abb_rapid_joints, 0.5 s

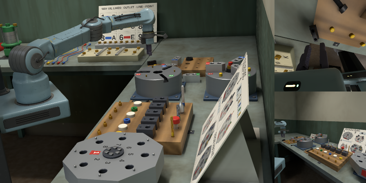R joints -33 83 -78 32 41 108 157, 743 234 71, 0 0 -100, -17 -98 0, 26. Torso joints 513. Base. Camera -166 -1643 622, 37 86 -35, 90 -43 -9
MoveAbsJ [-32.8,83.4,-77.5,32.0,41.1,108.1,157.1], vmax, fine, tool0;
g_MoveTo 25.5;
Set_torso [513.4];
Set_base [0.0,0.0,0.0];

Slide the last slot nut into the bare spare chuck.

MoveAbsJ [-31.0,83.9,-77.4,27.4,41.4,108.4,159.6], vmax, fine, tool0;
Set_base [0.1,0.0,0.0];
